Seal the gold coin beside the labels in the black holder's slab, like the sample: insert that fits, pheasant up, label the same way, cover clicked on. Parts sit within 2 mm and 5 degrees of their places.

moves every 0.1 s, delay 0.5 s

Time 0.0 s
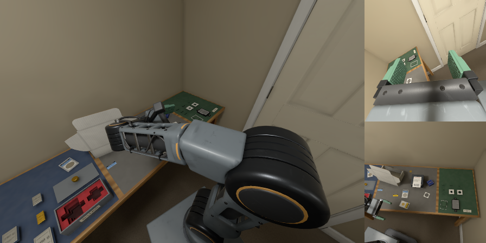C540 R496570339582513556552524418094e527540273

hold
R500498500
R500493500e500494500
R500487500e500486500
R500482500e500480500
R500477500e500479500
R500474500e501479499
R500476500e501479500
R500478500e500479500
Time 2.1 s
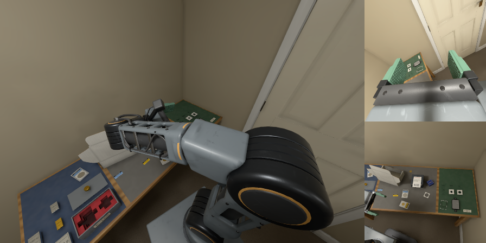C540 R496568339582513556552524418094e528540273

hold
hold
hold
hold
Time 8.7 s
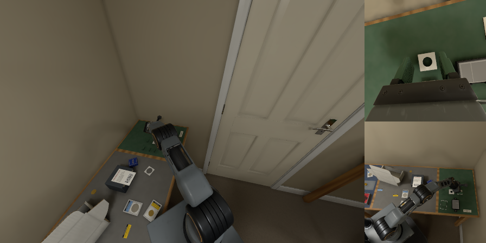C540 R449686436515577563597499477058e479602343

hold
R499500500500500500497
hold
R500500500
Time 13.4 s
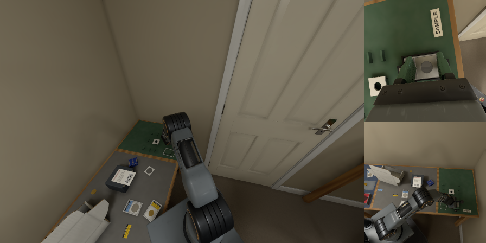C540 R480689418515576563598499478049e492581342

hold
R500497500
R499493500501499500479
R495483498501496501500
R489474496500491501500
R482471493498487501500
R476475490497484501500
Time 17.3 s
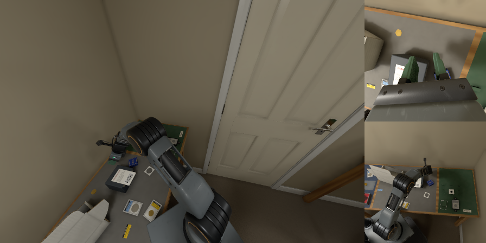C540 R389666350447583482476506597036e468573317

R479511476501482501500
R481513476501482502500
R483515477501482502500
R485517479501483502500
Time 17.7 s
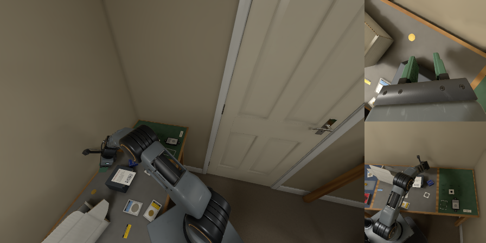C540 R379670339453583469451504587036e461581315

R488520482501484501500
R492520486501487501500
R496518491500492500500
R498515495500496500500
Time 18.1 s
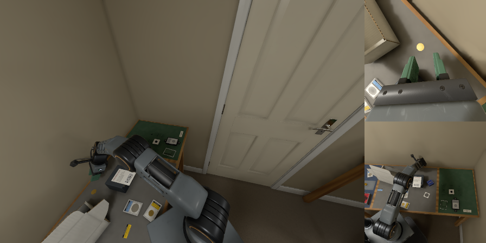C540 R370675328461582459429502570036e453593313

R499509498
hold
hold
hold
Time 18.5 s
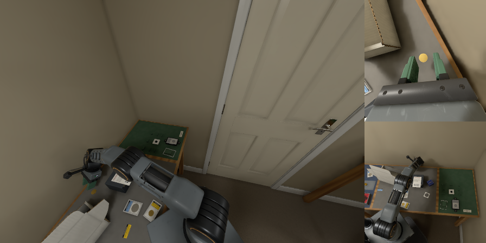C540 R366683321470583452415500553036e449605312

R500504497
R501508493
R501513491
R501515491
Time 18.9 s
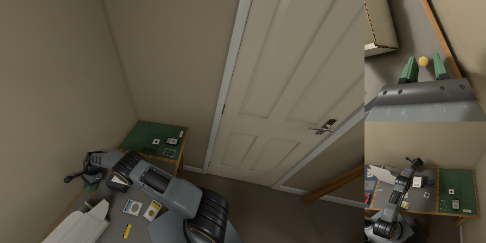C540 R365686320471583452414500551036e449607311

R501514494
R501510498
R500505500
hold
hold
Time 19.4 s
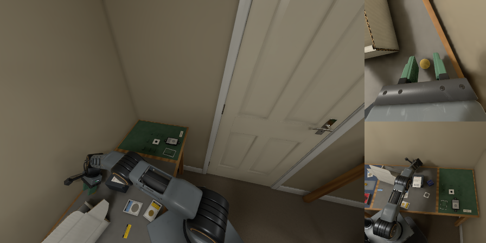C540 R366691317471583452414500551036e448609310

R500503500500500500497
hold
hold
hold
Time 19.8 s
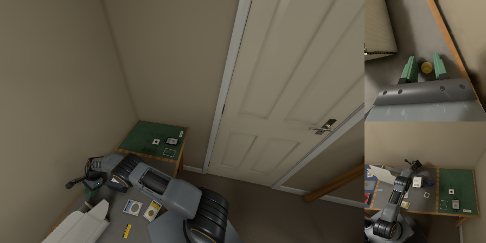C540 R366694316471583451414500551036e447610310

R499502501500500500497
hold
R499502501500500501497
hold
R498502501501500501497
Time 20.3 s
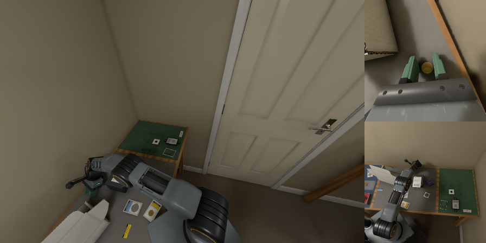C540 R366694316472583451414500551033e447610310

hold
R499503500500500500497
hold
hold
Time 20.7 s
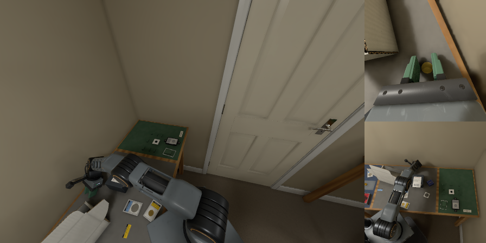C540 R366694316472582451414501551029e447610310

hold
R500493501
R501481504500502500500
R503467514500507501500
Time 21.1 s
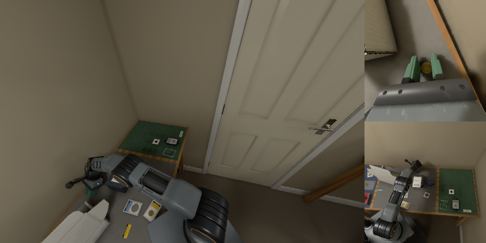C540 R366694316472582451414501551026e447611310

R508460525500513501500
R514462535500516500500
R521468539500517499500
R526474542500517500500
R529478543500517500500
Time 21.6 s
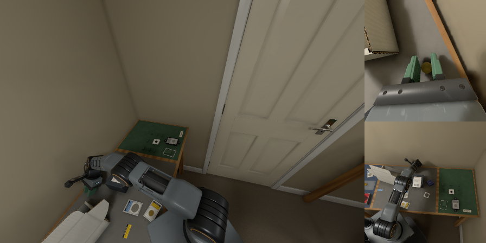C540 R366688317470582452415501553026e449603311

R532482543500517500500
R534485542500517500500
R536488541500517500500
R538490541500516499500
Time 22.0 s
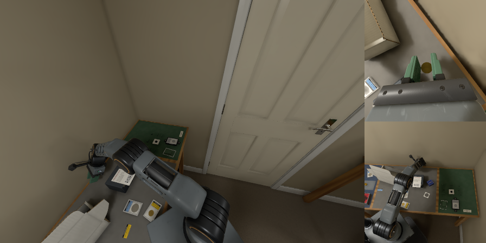C540 R373673333459582461431500572026e458587316

R539492540500516499500
R539494539500516500500
R541496539500516500500
R542497538500516500500
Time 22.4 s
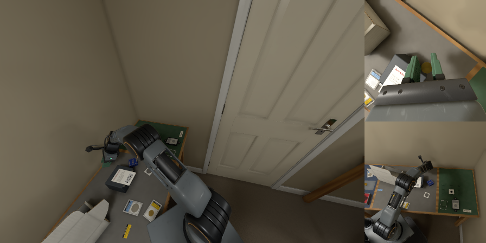C540 R387665352450582472452500587026e468576321

R543498537500517500500
R544500536500517499500
R544502535500516499500
R545504534500516500500
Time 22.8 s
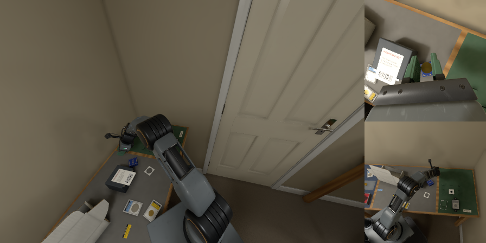C540 R404662369445582485474500597026e479571325

R547506533500517500500
R547507531500517500500
R548509530501517500500
R548511528500517500500
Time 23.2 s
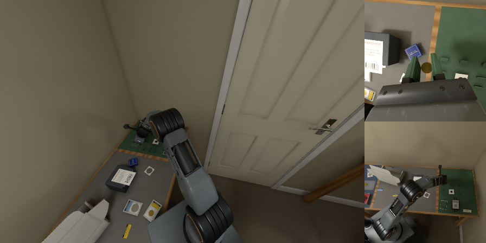C540 R423661386443582499500501600026e488568329

R548514526500517500500
R548518524500518499500
R548523521500518499500
R546527517500518500500
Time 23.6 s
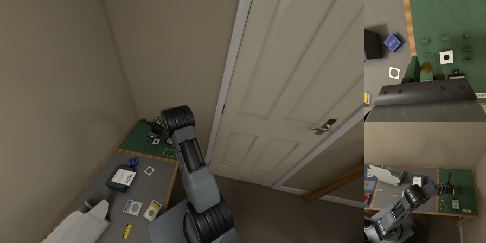C540 R443664400444582513525501597026e497568334

R538530510500516500500
R527530504500513500500
R514525501501508499500
R505518500
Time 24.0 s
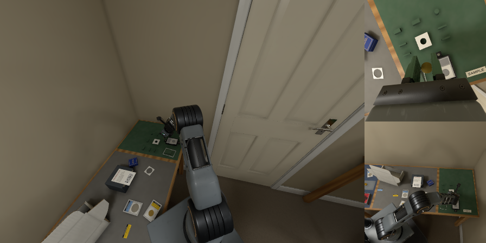C540 R464671411450582527549501587026e505571339

R501509499500500500500
hold
hold
hold
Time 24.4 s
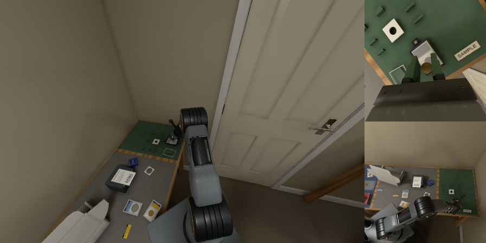C540 R479684415457582537567501574026e509577344

R495502504
R491503507
R492504506
R495504504
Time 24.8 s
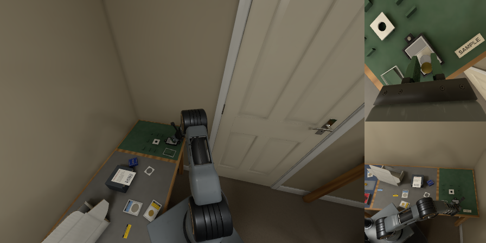C540 R479687415458582538568501574026e509578344

R498504502
R499503501
R500501500
hold
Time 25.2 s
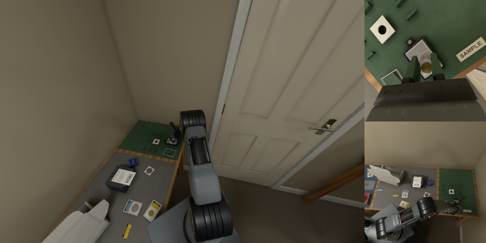C540 R477688417458582538567501574026e507580345

hold
hold
R500500500500500500509
hold
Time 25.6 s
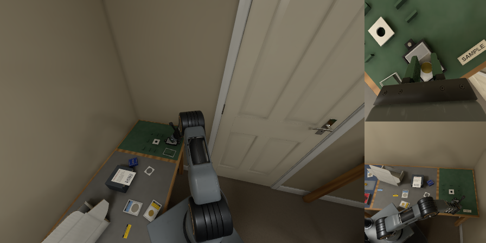C540 R476690417458582538567501574026e507582346

hold
hold
hold
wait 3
R500490499501501501500
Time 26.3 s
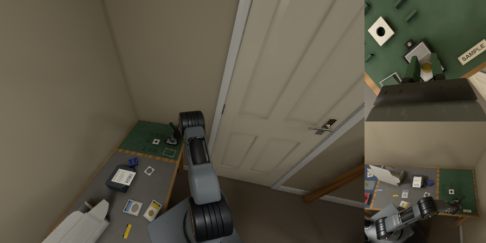C540 R476690417458582538568501574035e507582346

R499479496501504502496
R496471486499509503500
R492470475496514504500
R488472465494516505500
R486476457493516505500
R484482453492514504500
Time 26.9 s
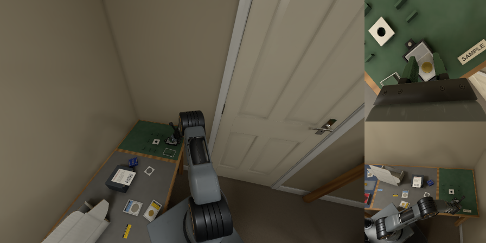C540 R476687417457581539569501573035e507578344

R483486450491513504500
R483489449491512504500
R483492448492511503500
R482494447492509502500
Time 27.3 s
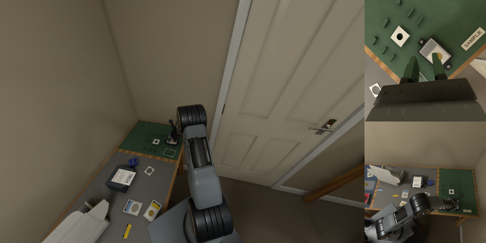C540 R472674405461581543582509557031e504563332

R482496447491508501500
R482498447491507501500
R482499446492506501500
R482501446492505500500
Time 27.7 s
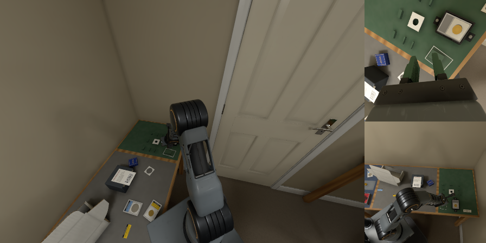C540 R466667384465584540590520538031e501553318

R481502446492505500500
R481503447492504499500
R482505446492502499500
R482507446492501498500
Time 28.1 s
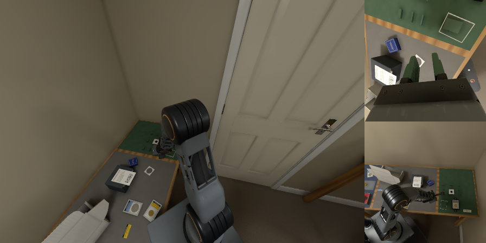C540 R458665361468588534594525524031e499548306

R481508446492501498500
R481509446492501497500
R482511446492501496500
R482513447492502496500
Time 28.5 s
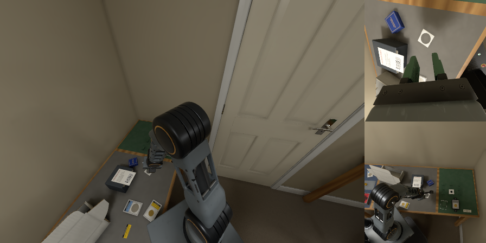C540 R451665338471592527596526514031e497545296

R482515447492503496500
R482517448492504495500
R483520449492505493500
R484525453492507492500
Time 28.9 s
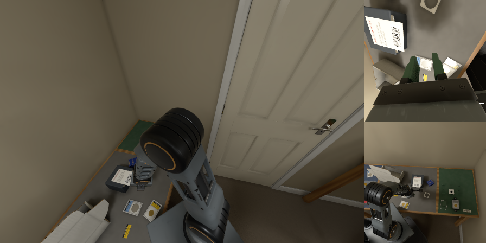C540 R443668315475595518597523509031e491545289

R486528458493509492500
R490527469494510493500
R494525481496509493500
R497521491497505495500
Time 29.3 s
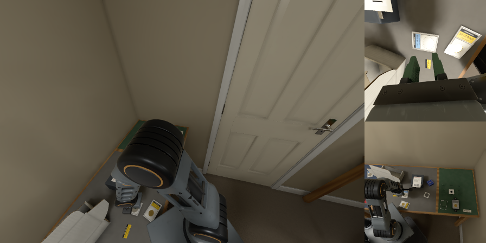C540 R436674293483598509599516502031e480550282

R499516495499502497500
R500508498
hold
hold
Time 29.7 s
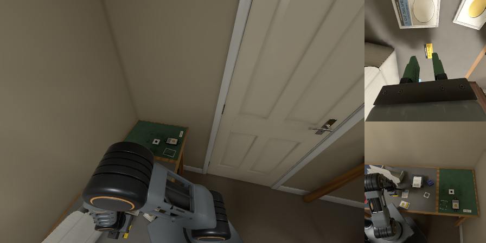C540 R431685278496600502599504487031e467559277

R503506503499499500500
R506512504
R505514503
R503513501
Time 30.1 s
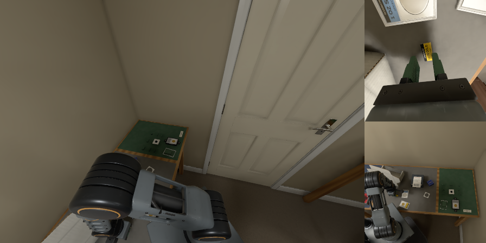C540 R431691276500600500599500484031e464562277

R501508501
hold
hold
R500504500500499500497
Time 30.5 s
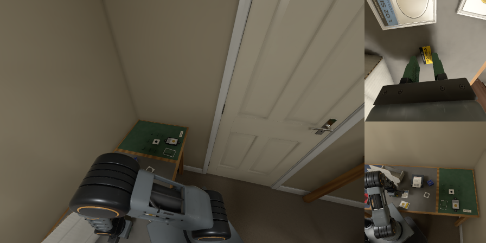C540 R432694277500600500599500484031e461565277

hold
hold
R501504500500500501500
R500504500500500501497
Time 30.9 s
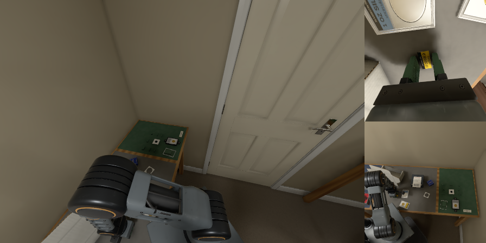C540 R432696277501600500599499484031e460565278

hold
R499504501500500501497
hold
R499504501500500500497
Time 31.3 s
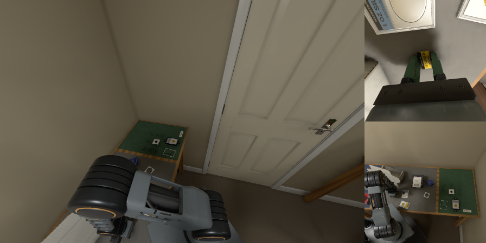C540 R432696277500600500599500485028e460565278

hold
R499504501500500501500
hold
hold
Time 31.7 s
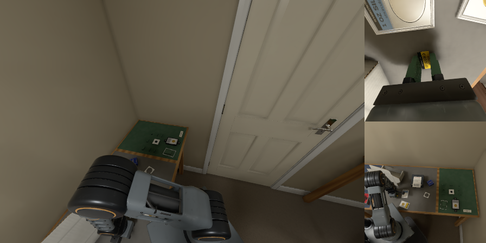C540 R432696277500600500599500485023e460565278

hold
R499494501
R500484504
R504471515
R508464527500501500500
R511467538
